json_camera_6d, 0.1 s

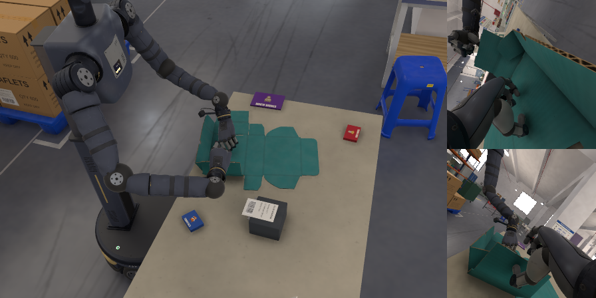R -17 36 1555, 13 6 99, 4 -100 6, 34, tips 18 13 110, 15 80 110, 6 43 74, -10 40 66, -22 39 60. L 36 6 1773, 43 76 50, 19 -61 77, 24, tips 11 -20 106, 17 -75 108, 6 -43 74, -10 -40 66, -22 -39 60. Base. Camera 1264, -7 -70 -71
{"right": {"position": [-0.017, 0.036, 1.555], "rotation": [-0.991, -0.030, 0.129, 0.038, -0.998, 0.058], "gripper": 0.034, "thumb": [0.018, 0.013, 0.110], "index": [0.015, 0.080, 0.110], "middle": [0.006, 0.043, 0.074], "ring": [-0.010, 0.040, 0.066], "little": [-0.022, 0.039, 0.060]}, "left": {"position": [0.036, 0.006, 1.773], "rotation": [-0.882, 0.233, 0.409, 0.193, -0.613, 0.766], "gripper": 0.024, "thumb": [0.011, -0.020, 0.106], "index": [0.017, -0.075, 0.108], "middle": [0.006, -0.043, 0.074], "ring": [-0.010, -0.040, 0.066], "little": [-0.022, -0.039, 0.060]}, "base": [0.000, 0.000, 0.000]}

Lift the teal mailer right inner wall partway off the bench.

{"right": {"position": [-0.014, 0.004, 1.576], "rotation": [-0.992, -0.022, 0.128, 0.042, -0.987, 0.155], "gripper": 0.033, "thumb": [0.017, 0.014, 0.109], "index": [0.015, 0.080, 0.111], "middle": [0.006, 0.043, 0.074], "ring": [-0.010, 0.040, 0.066], "little": [-0.021, 0.039, 0.060]}, "left": {"position": [0.037, 0.016, 1.792], "rotation": [-0.892, 0.218, 0.396, 0.200, -0.596, 0.778], "gripper": 0.033, "thumb": [0.018, -0.010, 0.106], "index": [0.017, -0.075, 0.108], "middle": [0.006, -0.043, 0.074], "ring": [-0.010, -0.040, 0.065], "little": [-0.021, -0.039, 0.060]}, "base": [0.000, 0.000, 0.000]}
